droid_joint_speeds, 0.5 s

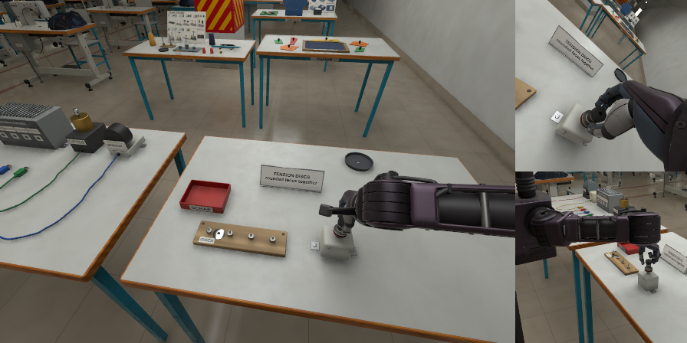R joints 103 54 -114 131 50 -75 95, 456 -161 117, -1 1 -100, 99 -16 -1, 30, tips 13 18 105, 20 61 105, 6 61 105, -8 34 56, -18 33 50. Torso joints 637. Base. Camera 134 4 545, 74 7 -67, 9 -100 0

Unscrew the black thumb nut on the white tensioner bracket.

[0.60, -1.03, -0.81, -0.61, 1.38, -0.08, 1.85, 0.65, 0.000, 0.002, 0.000, 0.000, 0.000, 0.000, 0.000, -0.004, 0.000, 0.000, 0.000, 0.000, 0.000, 0.000, 0.000, -0.003, 0.000, 0.000, 0.000]
